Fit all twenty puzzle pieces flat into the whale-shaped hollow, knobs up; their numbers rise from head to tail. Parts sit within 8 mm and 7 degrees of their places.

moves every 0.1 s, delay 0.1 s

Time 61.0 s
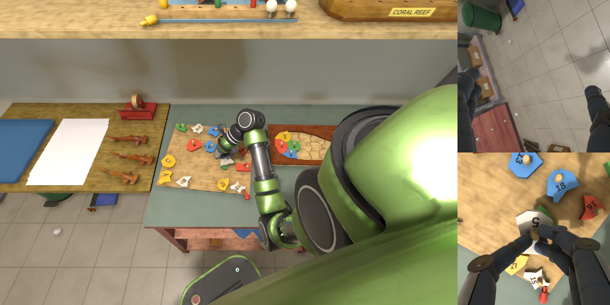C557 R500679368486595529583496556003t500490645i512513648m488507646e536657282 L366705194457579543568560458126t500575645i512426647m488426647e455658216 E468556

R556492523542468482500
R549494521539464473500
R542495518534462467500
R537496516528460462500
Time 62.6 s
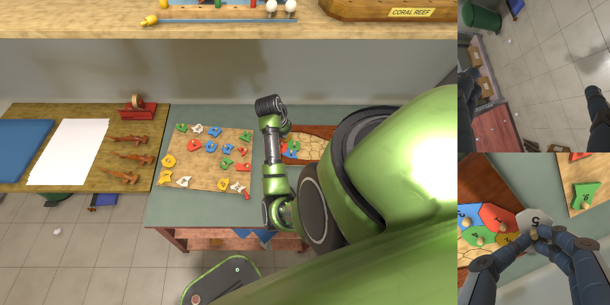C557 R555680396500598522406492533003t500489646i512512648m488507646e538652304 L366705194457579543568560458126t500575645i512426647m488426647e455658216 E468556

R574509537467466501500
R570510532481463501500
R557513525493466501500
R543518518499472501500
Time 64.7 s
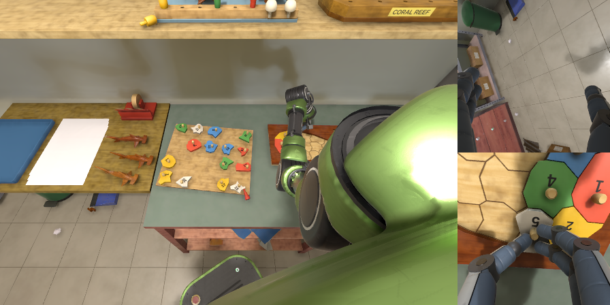C557 R580693408497600499402497482003t500489646i512512648m488507646e548643321 L366705194457579543568560458126t500575645i512426647m488426647e454658216 E468556

R500507499500499500500
R500505499501499499500
R499503499501499497500
hold
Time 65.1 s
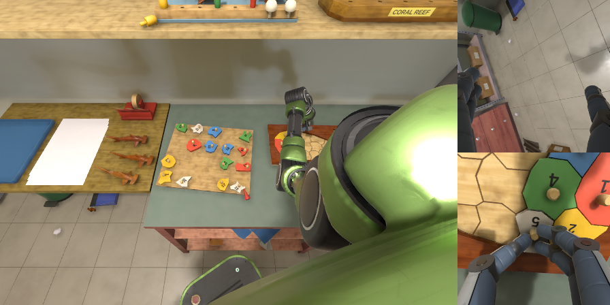C557 R580695408498600500402498481003t500489646i512512648m488507646e548643320 L366705194457579543568560458126t500575645i512426647m488426647e454658216 E468556

R499500499501500497500
hold
hold
hold
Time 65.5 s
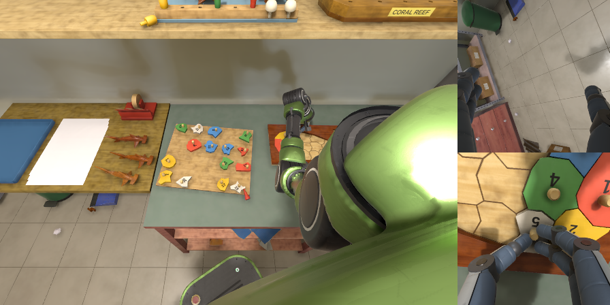C557 R580695409500600501402500481003t500489646i512512647m488507646e547643320 L366705194457579543568560458126t500575645i512426647m488426647e455658216 E468556

hold
Rt500502499i500497499
Rt500501500i500499500
Rt500498500i500502500m500502500
Rt500497500i500503500m500503500
Rt500496500i500504500m500505500
R500498499t500492499i500507499m500509500
R500490499t500490499i500508499m500511500
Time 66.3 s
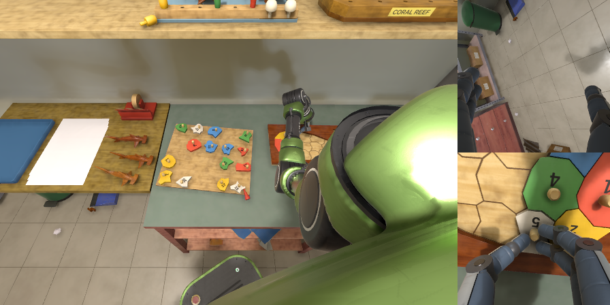C557 R580696408500600501402500481010t500486646i512515648m488511646e547643320 L366705194457579543568560458126t500575645i512426647m488426647e454658216 E468556

R499480499500499500500t500493499i500506499
R491473498500498500500i500503500m500506501
R480472497500496500500
R463476496500493500500
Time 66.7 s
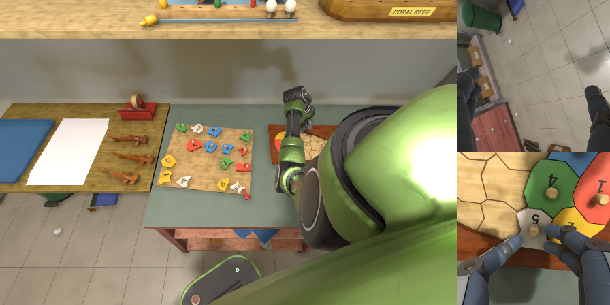C557 R579690408500600501402500480026t500478645i512522647m488520646e547644320 L366705194457579543568560458126t500575645i512426647m488426647e454658216 E468556

R447480495500490500500
R432485493499487500500
R421489492499485500500
R415493491499483500500
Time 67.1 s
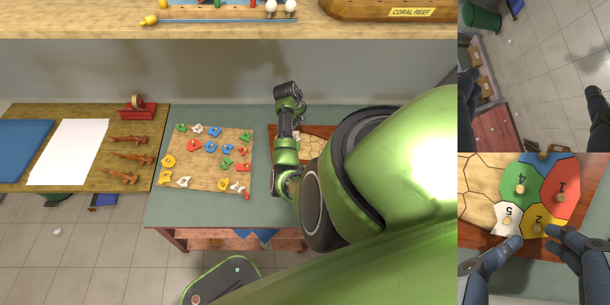C557 R560684407501600500405501468026t500478645i512522647m488521647e540646316 L366705194457579543568560458126t500575645i512426647m488426647e455658216 E468556

R412496491500482501500
R411498491500482501500
R410499492500482501500
R410499492500482501500
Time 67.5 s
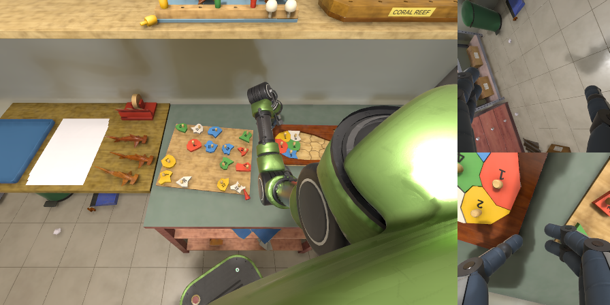C557 R536683405501600500412501453026t500478645i512522647m488521647e531647313 L366705194457579543568560458126t500575645i512426647m488426647e455658216 E468556

R410499491500481501500
R411499491500481501500
R411499491500481501500
R411500491500482501500
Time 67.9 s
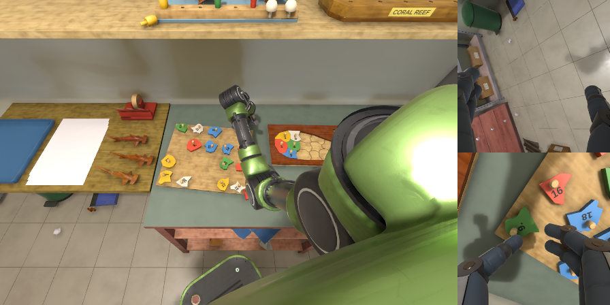C557 R509683402500600500423500436026t500478645i512522647m488521647e522647312 L366705194457579543568560458126t500575645i512426647m488426647e455658216 E468556

R411500492500483501500
R411504491500483500500
R412507492500484500500
R417513492500485500500
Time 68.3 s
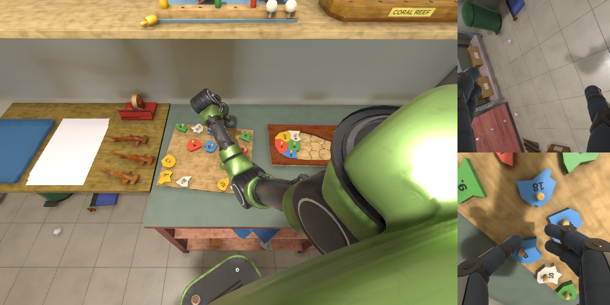C557 R481684400501600500436500423026t500478645i512522647m488521647e512643314 L366705194457579543568560458126t500575645i512426647m488426647e455658216 E468556

R426515492500487501500
R441515494500490501500
R457512495500492501500
R475508497
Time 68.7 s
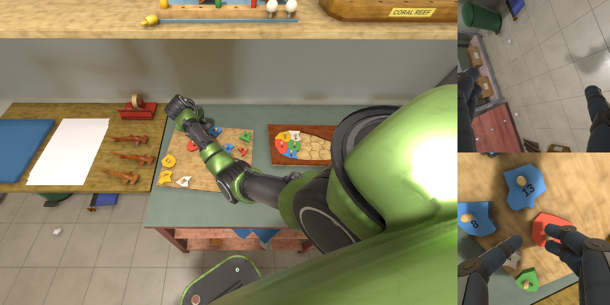C557 R457689398501600500448500415026t500478645i512522647m488521647e502637316 L366705194457579543568560458126t500575645i512426647m488426647e455658216 E468556

R488504498
hold
hold
hold
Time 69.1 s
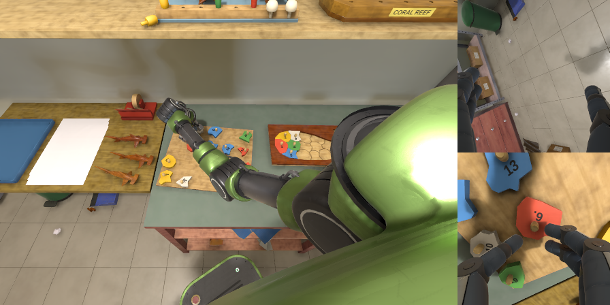C557 R454690397500600500450500414026t500478645i512522647m488521647e500636316 L366705193457579543568560458126t500575645i512426647m488426647e455658216 E468556

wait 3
R502500500
R503500500
hold
hold
R501499499
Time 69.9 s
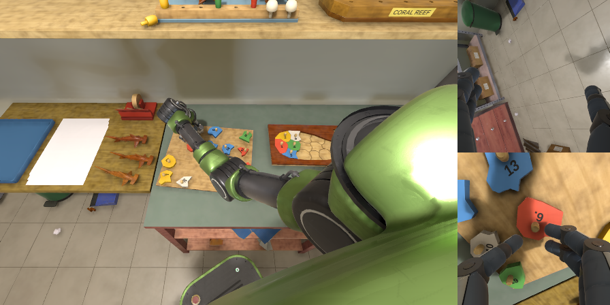C557 R454690397500600500450500414026t500478645i512522647m488521647e501637316 L366705194457579543568560458126t500575645i512426647m488426647e455658216 E468556

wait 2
R500504499t500504500i500495500m500495500
R500509498
R500513498t500504500i500495500m500495500
R500514499t500504500i500494500m500495500
R500512499t500504500i500495500m500495500
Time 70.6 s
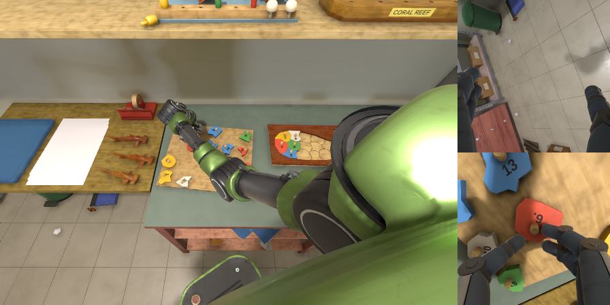C557 R454694397500600500450500414017t500482645i512516647m488516647e501637316 L366705194457579543568560458126t500575645i512426647m488426647e455658216 E468556

R501508500t500504500i500494500m500495500
R501504500t500504500i500494500m500494500
R501502500t500504500i500494500m500495500
Rt500505500i500494500m500494500
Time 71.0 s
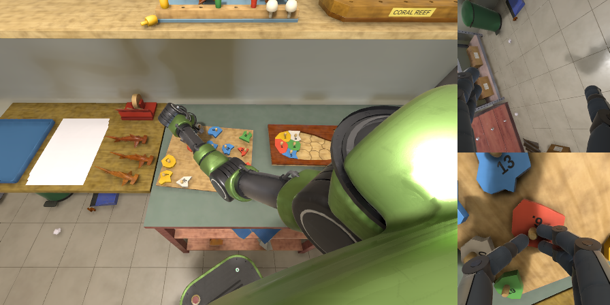C557 R454696397500600500450500414007t500486645i512511647m488511647e501637316 L366705194457579543568560458126t500575645i512426647m488426647e455658216 E468556

R501500499t500499500i500499499m500494500
Rt500502499i500496498m500499499
hold
Rt500505499i500495499m500500499
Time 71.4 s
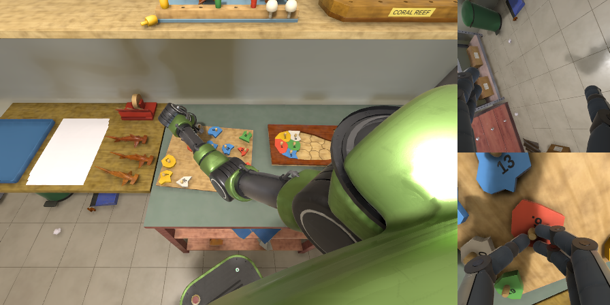C557 R454696397500600500450500414004t500487645i512510647m488506646e501637316 L366705194457579543568560458126t500575645i512426647m488426647e455658216 E468556

Rt500504499
R501498499
R501490499
R501481499
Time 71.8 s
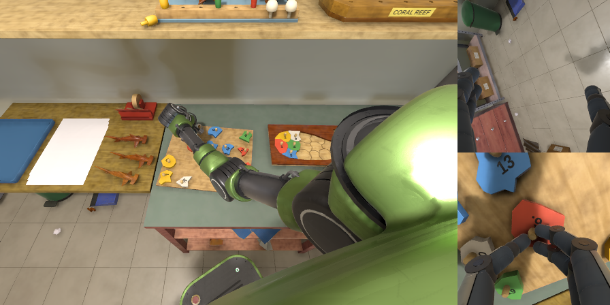C557 R454695397500600500450500414003t500487646i512510648m488506646e501637316 L366705194457579543568560458126t500575645i512426647m488426647e455658216 E468556

R503471500
R507466499
R520468498500502501500
R535474496500504501500
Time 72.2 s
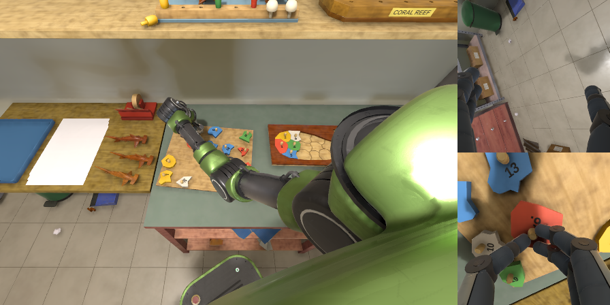C557 R456687397500600500449500414003t500488645i512510648m488506646e502638315 L366705193457579543568560458126t500575645i512426647m488426647e455658216 E468556

R554481494500506501500
R568486492500507500500
R579490492499508500500
R585493491499509500500
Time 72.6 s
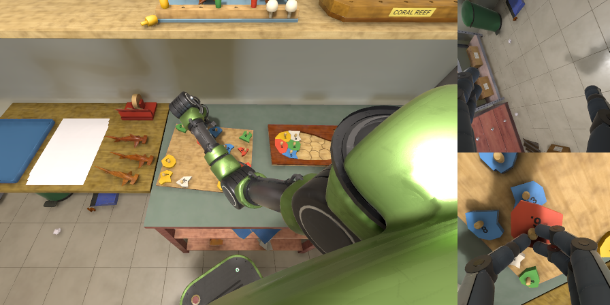C557 R474681395499600500444500417003t500488645i512510648m488506646e511644311 L366705193457579543568560458126t500575645i512426647m488426647e455658216 E468556

R588496490499511501500
R589498490499511501500
R590499490499512500500
R590499490499512500500
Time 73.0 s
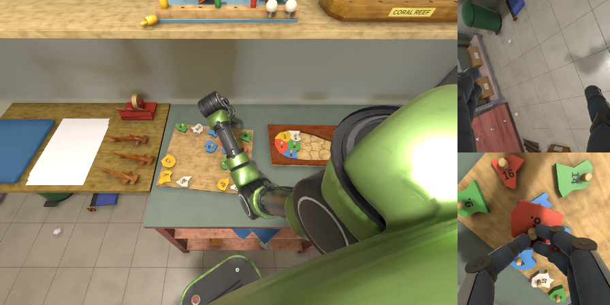C557 R504681393498600499433498426003t500488645i512510648m488506646e524650305 L366705194457579543568560458126t500575645i512426647m488426647e455658216 E468556

R589499490500513500500
R589499490500514500500
R589499490500514500500
R589500489499514500500
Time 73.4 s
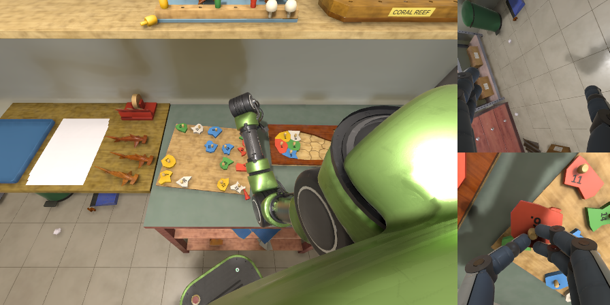C557 R528681390497600499424497435003t500488645i512510648m488506646e533653300 L366705194457579543568560458126t500575645i512426647m488426647e455658216 E468556

R589499490499515500500
R590500489499515500500
R590501490499516500500
R588503490499516500500
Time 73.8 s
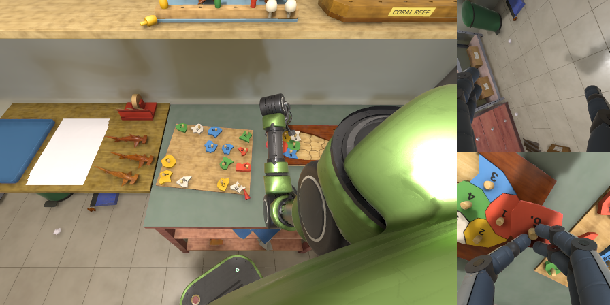C557 R558681387496600499414496449003t500488645i512510648m488506646e540654298 L366705194457579543568560458126t500575645i512426647m488426647e455658216 E468556

R583505490499515500500
R576507491500514499500
R563512492500511499500
R548517494500508499500
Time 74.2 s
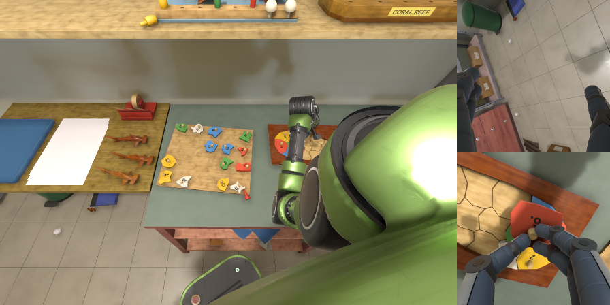C557 R579683385495600499408495461003t500488645i512510648m488506646e546653299 L366705194457579543568560458126t500575645i512426647m488426647e454658216 E468556

R530521496500505500500
R515522497
R506517498
hold
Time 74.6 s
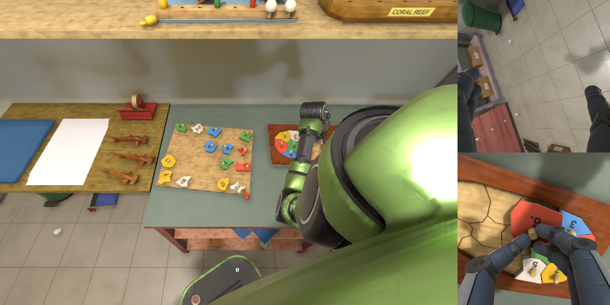C557 R586690384495600499407495465003t500488645i512510648m488506646e548653299 L366705194457579543568560458126t500575645i512426647m488426647e454658216 E468556

R500503499500500499500i500494497
hold
hold
hold
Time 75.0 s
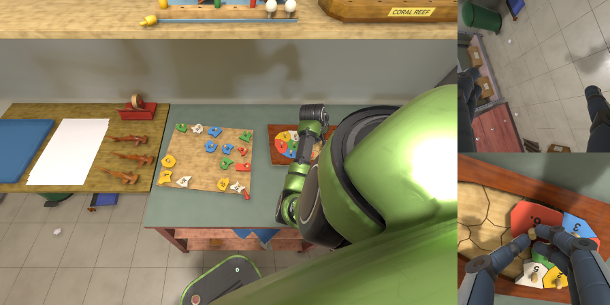C557 R586691385496600498407496465003t500488645i512510647m488506646e547653299 L366705194457579543568560458126t500575645i512426647m488426647e454658216 E468556

hold
hold
hold
R499499498
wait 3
R500499499500501500500
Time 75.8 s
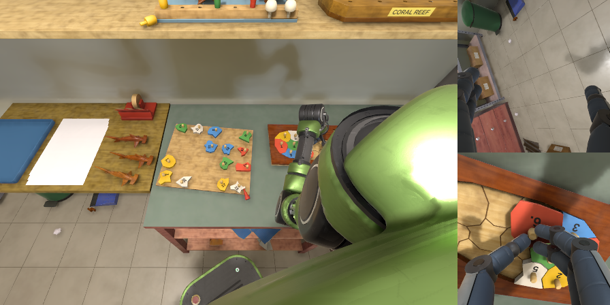C557 R586691384496600498406496465003t500488645i512510647m488506646e547653299 L366705194457579543568560458126t500575645i512426647m488426647e454658216 E468556

R499499498502502498500
R497498497503504497500
R497499497
R498500498502503498500
R499502499
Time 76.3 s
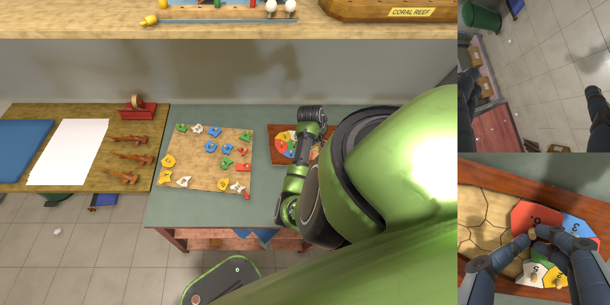C557 R586691384498600501405499468003t500488645i512510647m488506646e546654297 L366705194457579543568560458126t500575645i512426647m488426647e454658216 E468556

R500505499
R500506499
R501507498
R500506498
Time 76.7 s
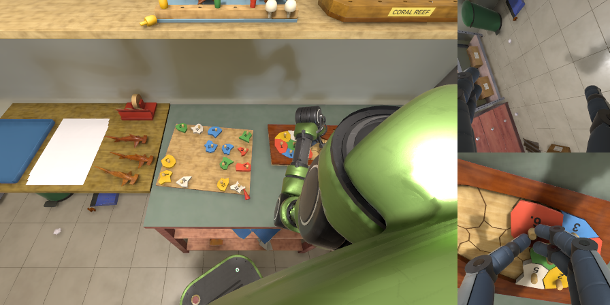C557 R585692384499600501405499469003t500488645i512510647m488506646e546654296 L366705194457579543568560458126t500575645i512426647m488426647e454658216 E468556

R500507498
R500507499500499500500
R500507499
hold
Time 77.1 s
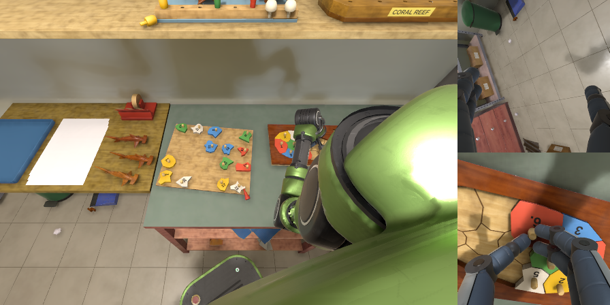C557 R585695384499600501405499468003t500488645i512510647m488506646e546654296 L366705194457579543568560458126t500575645i512426647m488426647e454658216 E468556

R500502499499500499500
hold
hold
hold
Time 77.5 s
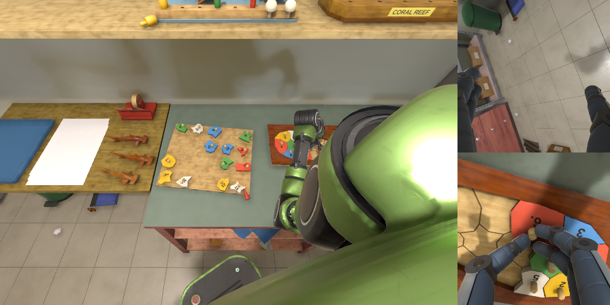C557 R585695384500600500405500468003t500487646i512510647m488506646e546654296 L366705194457579543568560458126t500575645i512426647m488426647e454658216 E468556

hold
Rt500501500i500497499
Rt500501500i500500501
Rt500498500i500502500m500502500
Rt500497500i500503500m500503500
Rt500496499i500504499m500505500
R500498499t500492499i500509499m500511500
R500489499t500493500i500509500m500512501
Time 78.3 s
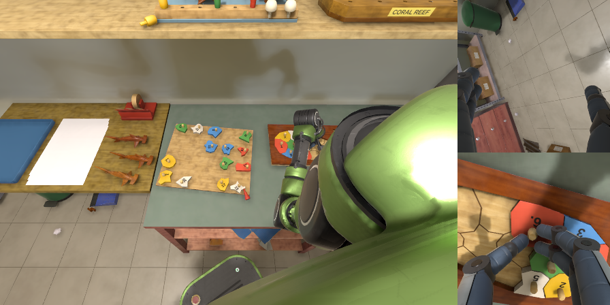C557 R585695384500600500405500468012t500483645i512514647m488510646e546654296 L366705194457579543568560458126t500575645i512426647m488426647e454658216 E468556

R498479499500499500500i500507500m500510501
R490473497500497500500m500506501
R477472495500495500500
R459476491500491500500m500502500
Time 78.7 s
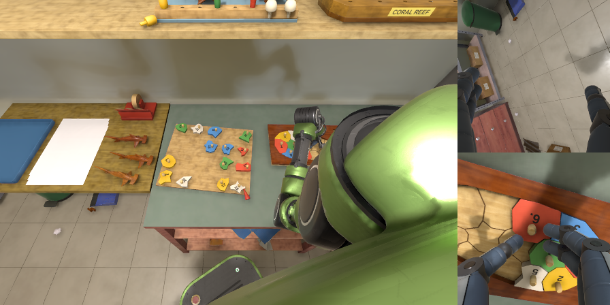C557 R584690384500600500406500467025t500478646i512521647m488520647e545654296 L366705194457579543568560458126t500575645i512426647m488426647e454658216 E468556

R442480488500488500500
R428486485500484500500
R418490483500481500500
R412494482500479501500
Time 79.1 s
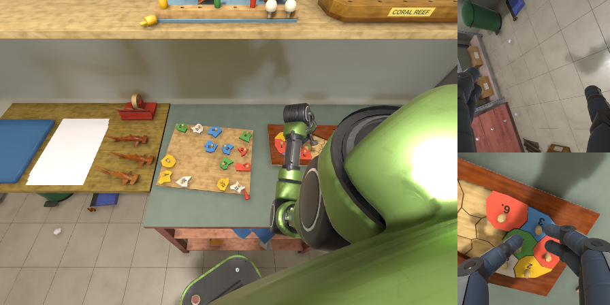C557 R563684380501600500412501453026t500478646i512521647m488521647e540656290 L366705194457579543568560458126t500575645i512426647m488426647e455658216 E468556

R409496481500477501500
R408498481500476501500
R408499481499475501500
R408500481499475501500
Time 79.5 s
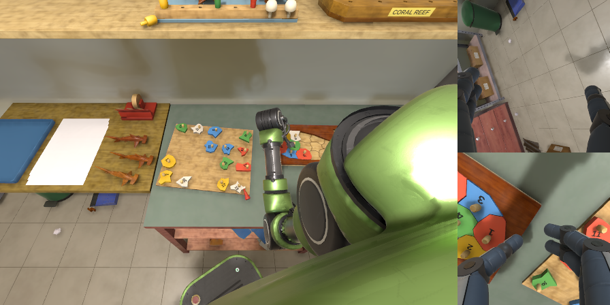C557 R539683375501600501424501435026t500478646i512521647m488521647e536657283 L366705194457579543568560458126t500575645i512426647m488426647e455658216 E468556

R408500482499475501500
R408500481500475501500
R408500482500475501500
R408500481500475501500
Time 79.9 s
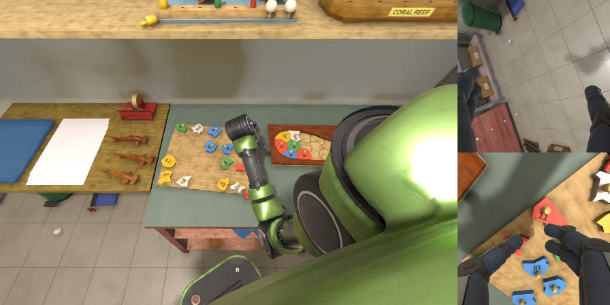C557 R511683370501600500444500417026t500478646i512521647m488521647e533657281 L366705194457579543568560458126t500575645i512426647m488426647e455658216 E468556

R408499482500475501500
R407499482500476501500
R407499482500477501500
R407500482500479501500
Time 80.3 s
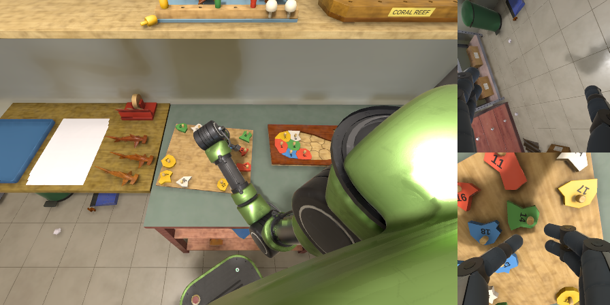C556 R483683364501600500467500406026t500478646i512521647m488521647e526656285 L366705194457579543568560458126t500575645i512426647m488426647e455658216 E468556

R408501482500480501500
R408503482500481501500
R409507482500482501500
R414512483500484501500
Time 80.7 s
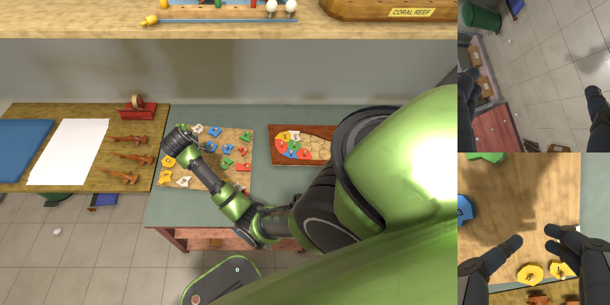C557 R455684359501600500488500401026t500478646i512521647m488521647e514653289 L366705194457579543568560458126t500575645i512426647m488426647e455658216 E468556

R421516484499486501500
R437516487500489501500
R454513490500492501500
R473508494
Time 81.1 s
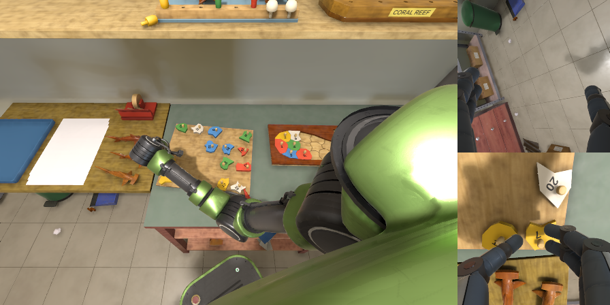C557 R431688354501600500502500400026t500478646i512521647m488521647e503648292 L366705194457579543568560458126t500575645i512426647m488426647e455658216 E468556

hold
hold
hold
hold
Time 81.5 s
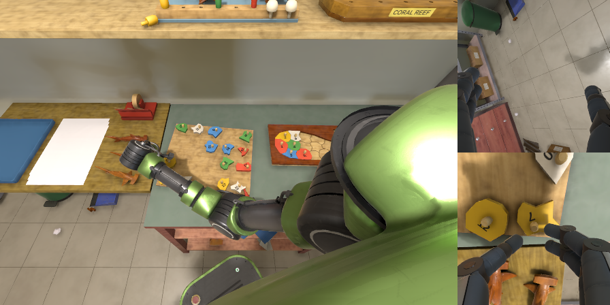C557 R426690353500600500505500400026t500478646i512521647m488521647e501647292 L366705194457579543568560458126t500575645i512426647m488426647e455658216 E468556

hold
hold
R502500500
R503500501
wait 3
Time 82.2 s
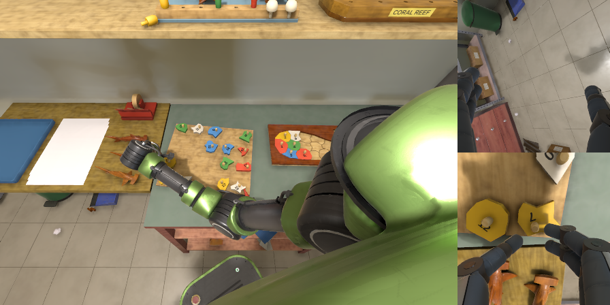C557 R426690353500600500505500400026t500478646i512521647m488521647e501647292 L366705194457579543568560458126t500575645i512426647m488426647e455658216 E468556

hold
R501504499t500505500i500494500m500495500
R501509499
R501514499t500505500i500494500m500495500
R501515499t500505500i500494500m500495500
R501512499t500505500i500494500m500495500
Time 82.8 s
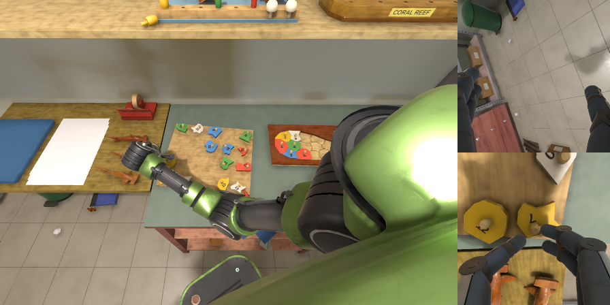C556 R426693353500600500505500400016t500483646i512516647m488517647e501647292 L366705194457579543568560458126t500575645i512426647m488426647e455658216 E468556

R501509499t500505500i500494500m500495500
Rt500505500i500494500m500495500
Rt500503500i500497500m500495500
R501501500t500500499i500499499m500495500
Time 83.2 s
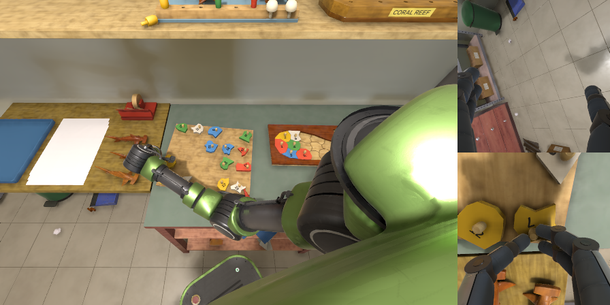C556 R426696353500600500505500400006t500487646i512511648m488511647e501647292 L366705194457579543568560458126t500575645i512426647m488426647e455658216 E468556

Rt500500499m500495500
Rt500503499i500496499m500499500
Rt500505499i500495499m500499499
hold
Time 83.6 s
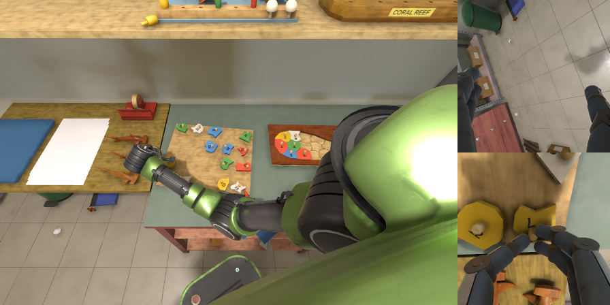C556 R426696353500600500505500400003t500488646i512511647m488506646e501647292 L366705194457579543568560458126t500575645i512426647m488426647e455658216 E468556

Rm500500499
R501498500
R501490500
R502481500
R503471500500501501500
R507467501
